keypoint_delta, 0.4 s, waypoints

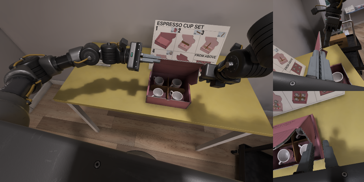R 296 375 323, 9 86 49, 97 3 -23, 20. L 88 318 382, 98 0 -18, -15 54 -82, 2. Base. Camera 584, 0 82 57, 100 0 0

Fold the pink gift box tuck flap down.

R533483499459527436513526426 L493532463502503508500499493 B500500500
